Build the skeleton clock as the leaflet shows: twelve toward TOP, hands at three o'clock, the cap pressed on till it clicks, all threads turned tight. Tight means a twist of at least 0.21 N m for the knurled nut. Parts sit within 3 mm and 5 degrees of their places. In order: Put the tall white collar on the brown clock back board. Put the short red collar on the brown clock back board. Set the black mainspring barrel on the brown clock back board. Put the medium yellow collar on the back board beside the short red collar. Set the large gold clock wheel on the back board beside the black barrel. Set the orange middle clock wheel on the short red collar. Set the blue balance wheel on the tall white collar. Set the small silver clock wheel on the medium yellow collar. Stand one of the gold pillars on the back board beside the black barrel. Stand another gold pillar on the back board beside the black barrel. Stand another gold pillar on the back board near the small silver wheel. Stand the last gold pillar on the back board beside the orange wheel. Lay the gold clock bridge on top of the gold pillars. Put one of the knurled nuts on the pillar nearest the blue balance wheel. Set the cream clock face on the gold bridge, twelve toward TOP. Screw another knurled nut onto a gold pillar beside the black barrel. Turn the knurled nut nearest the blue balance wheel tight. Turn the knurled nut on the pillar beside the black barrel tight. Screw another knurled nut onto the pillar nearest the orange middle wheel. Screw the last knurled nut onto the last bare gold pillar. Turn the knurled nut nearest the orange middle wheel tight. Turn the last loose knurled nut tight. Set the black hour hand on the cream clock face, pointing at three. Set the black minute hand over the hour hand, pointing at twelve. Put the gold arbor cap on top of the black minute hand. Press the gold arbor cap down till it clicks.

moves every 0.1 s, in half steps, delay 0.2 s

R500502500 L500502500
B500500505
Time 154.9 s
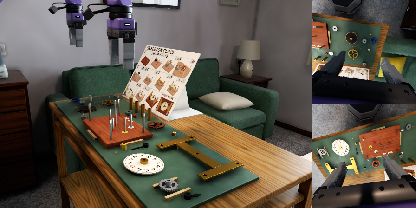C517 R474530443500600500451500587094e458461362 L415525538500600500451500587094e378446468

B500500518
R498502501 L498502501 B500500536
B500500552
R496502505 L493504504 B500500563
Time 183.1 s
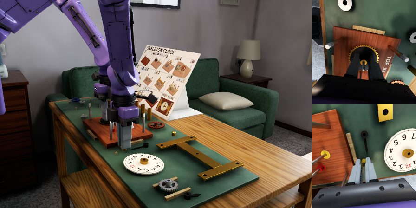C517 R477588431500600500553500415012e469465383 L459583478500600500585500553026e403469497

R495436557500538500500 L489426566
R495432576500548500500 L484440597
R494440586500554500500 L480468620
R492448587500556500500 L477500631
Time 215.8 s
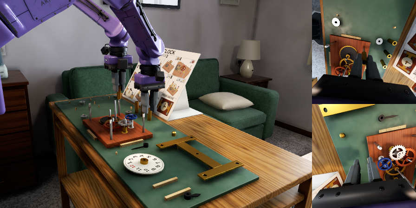C517 R495573468500600500415500447023e464473405 L466562495500600500584500554015e395464504

L500512500
L500514500
L500514500
L499514498500498500500
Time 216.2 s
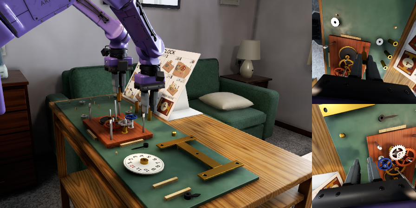C517 R495573468500600500415500447023e464473405 L466563495500600500584500554015e395465504

L501510497500484500500
L501506497500470500500
L503504501500458500500
L502502503500458500500
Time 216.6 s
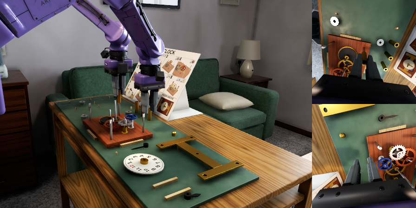C517 R495573468500600500415500447023e464473405 L466565495500600500581500559015e396465503

L499502503499482498500
L497502502499512498500
L496502500499536498500
L496502498500544500500
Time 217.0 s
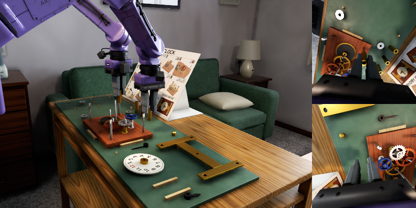C517 R495573467500600500415500447023e464473405 L466565495500600500572500570015e396465502

L498504497501532502500
L502506499
L502510499500506500500
L502512499
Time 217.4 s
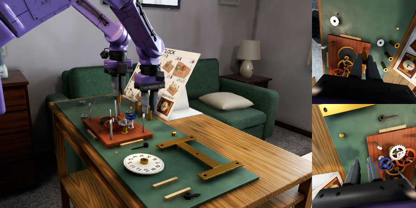C517 R495573468500600500415500447023e464473405 L466565495500600500584500554015e396466504

L500514500
L500516500
L500516500
L500516500
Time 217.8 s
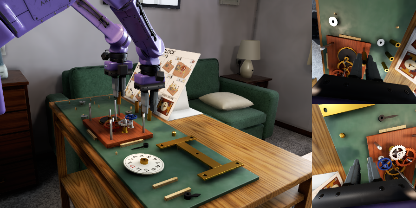C517 R495573468500600500415500447023e464473405 L466567495500600500584500554015e396466504

L500516500
L500516500
L500516500
L500516500
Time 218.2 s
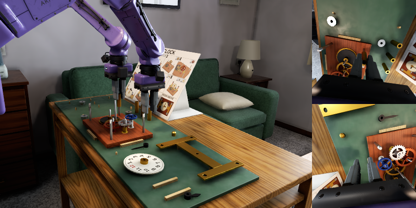C517 R495573468500600500415500447023e464473405 L466570495500600500584500554015e398468504

L500516500
L500516500
L500516500
L500516500
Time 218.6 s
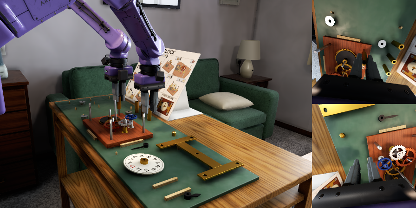C517 R495573468500600500415500447023e464473405 L466572495500600500584500554015e398469504

L500516500
L499516498
L499516498
L500518500
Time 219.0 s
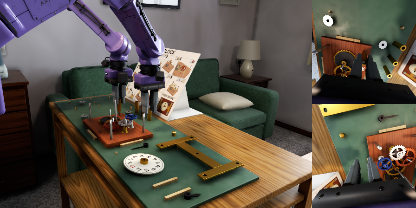C517 R495573468500600500415500447023e464473405 L466574495500600500584500554015e399470504

L500518500
L500516500
L500516500
L500514500
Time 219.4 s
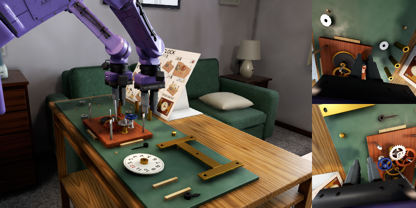C517 R495573468500600500415500447023e464473405 L466577495500600500584500554015e400471504

L500512500
hold
hold
hold
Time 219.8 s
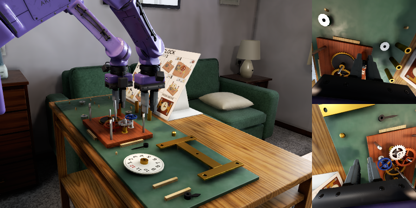C517 R495573468500600500415500447023e464473405 L466579495500600500584500554015e401472504

L500504500500500500513
hold
hold
hold
L497488499
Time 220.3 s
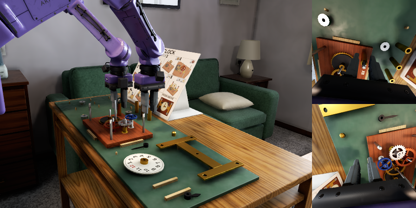C517 R495573468500600500415500447023e464473405 L466579495500600500584500554028e401472504

L498468501
L504442507
L513420518
L531430542e483492518
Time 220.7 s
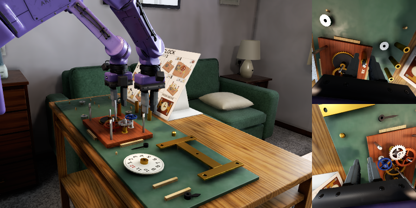C517 R495573468500600500415500447023e464473405 L466575495500600500584500554028e399470504

L551466572
L565508594
L568538599
L561554587
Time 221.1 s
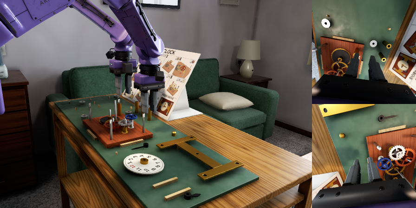C517 R495573467500600500415500447023e464473405 L472566504500600500584500554028e399472507

L544564564
L530568541
L515564521
L508554509
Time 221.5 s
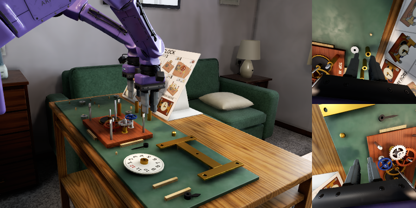C517 R495573468500600500415500447023e464473405 L481575516499600499584501554028e405486509

L501538502
L500524500
hold
hold
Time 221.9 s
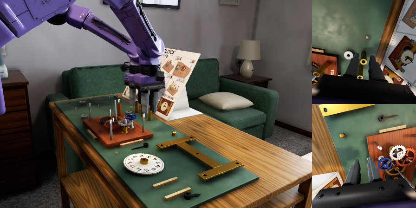C517 R495573468500600500415500447023e464473405 L482582518500600500584500554028e407490509

L500504500
hold
hold
R500502500500500500506 L500502500500500500472
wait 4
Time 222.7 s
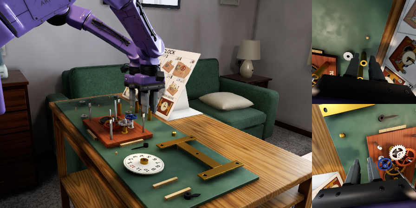C517 R495573468500600500415500447023e464473405 L482583518500600500584500554028e407491509

hold
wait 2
L500498500
L499482498
L498462497
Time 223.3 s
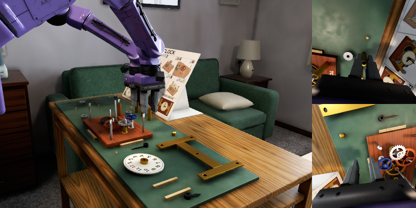C517 R495573468500600500415500447029e464473405 L482583518500600500584500554015e407491509

L486440485500504500500
L471428471500506500500
L447428452500510500500
R499502503 L431434437500512500500e441406503
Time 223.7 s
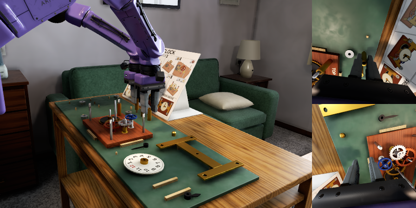C517 R495573468500600500415500447029e464473405 L481577516500600500585500553015e405484509

R498504520 L419440425499514503500
R498508543 L414446421499516503500
R499512575 L412456418499516503500
R501516598e493574558 L408468415498518501500
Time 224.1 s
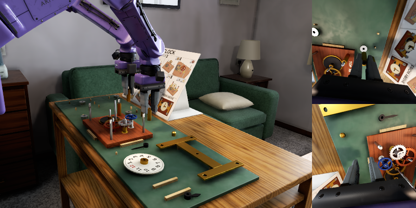C517 R495573469500600500415500447029e463475407 L470566506501600500588499547015e395469509

R501516609 L407478414498518501500
R502516607 L406484415498518501500
R501514589e477598559 L410490419499516503500
R500512568e476586545 L419496425501514502500
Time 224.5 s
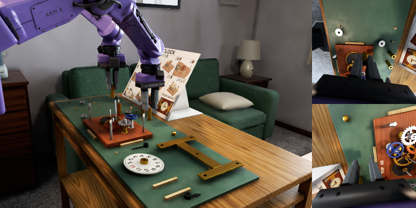C517 R496575484500600499415499447029e462489417 L456560493501600500592499538015e386458506

R500508542 L437504440501512502500
L455510457
L476512477498504501500
L489508490
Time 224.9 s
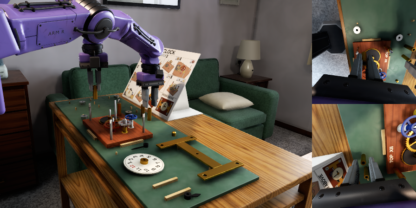C517 R496576495500600499415500447029e458501423 L443559481500600501595500531015e381453503

hold
hold
hold
hold
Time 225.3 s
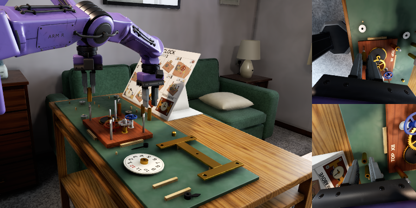C517 R496576495500600500415500447029e458501423 L441560480500600500595500530015e381453503

R499506498 L500504500
R497512499 L500508500500502500500
R497514499 L500510500
R498516501 L500510500
R500516500 L500510500
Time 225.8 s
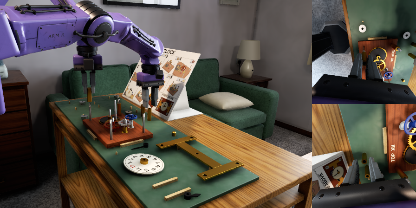C517 R495577495500600500415500447029e458502423 L441560479500600500595500530015e381453503

R500516500 L499510498
R500516500 L499510498
R500514500 L499512498
R500516500 L500512500
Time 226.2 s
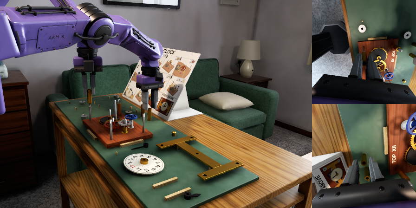C517 R495579495500600500415500447029e458503424 L441562479500600500596500529015e382454503

R500516500 L500514500
R500516500 L500514500
R500514500 L500514500500496500500
L500510500500484500500
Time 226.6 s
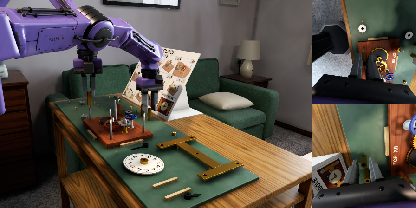C517 R495582495500600500415500447029e458505424 L441564479500600500596500529015e383454502

L501506497500470500500
L502504499502458499500
L503502501502458499500
L499502503500482500500e494496499
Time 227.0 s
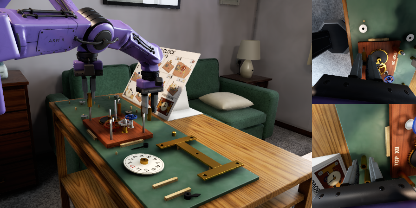C517 R495583495500600500415500447029e458505424 L441565479500600500593500536015e384454501

L498502504500512500500
L497504502500536500500
L494504499500542500500
L499504498500532500500
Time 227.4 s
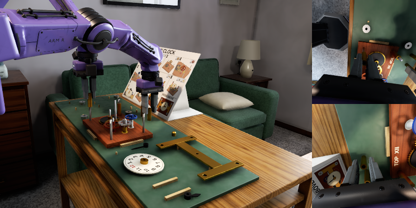C517 R495583495500600500415500447029e458505424 L441565480500600500589500546015e384454500

L499506498500518500500
L502510499
L500512500
L500514500
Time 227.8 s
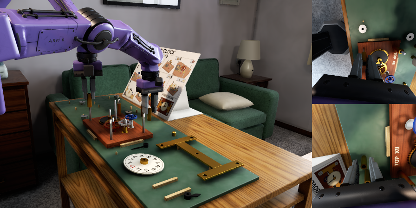C517 R495583495500600500415500447029e458505424 L441565479500600500595500530015e384455503

L500516500
L500516500
L500516500
L500516500
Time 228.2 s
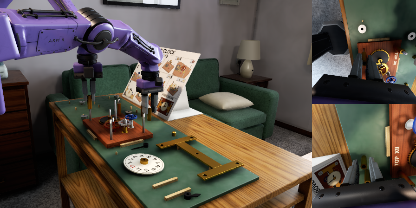C517 R495583495500600500415500447029e458505424 L441567479500600500595500530015e385455503

L500516500
L500516500
L500516500
L500516500
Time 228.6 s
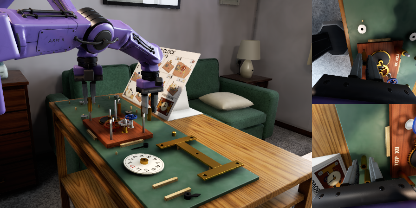C517 R495583495500600500415500447029e458505424 L441570480500600500595500530015e387457502

L500516500
L500516500
L500518500
L499518498
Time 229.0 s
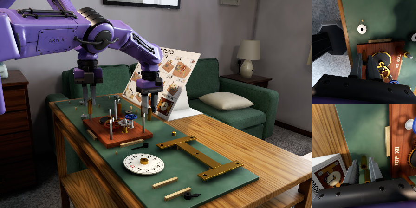C517 R495583495500600500415500447029e458505424 L441572480500600500595500530015e388457502

L499518498
L499516498
L500516500
L500516500
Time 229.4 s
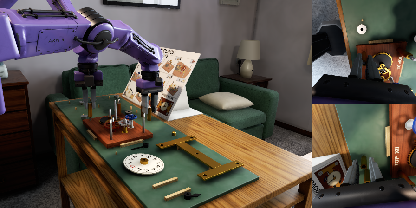C517 R495583495500600500415500447029e458505424 L441575479500600500595500530015e389458502

L500516500
L500516500
L500516500
hold
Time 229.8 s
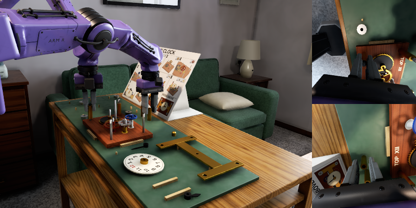C517 R495583495500600500415500447029e458505424 L441577479500600500595500530015e391460501

hold
hold
hold
R500502500500500500472 L500502500500500500513
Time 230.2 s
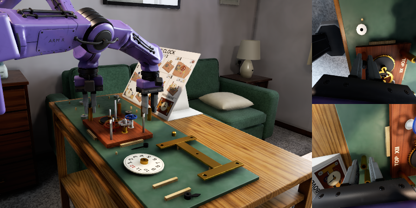C517 R495583495500600500415500447029e458505424 L441579479500600500595500530015e392460501

hold
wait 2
R500490500 L499494498
R502470499 L499476498
R501446486 L501454502
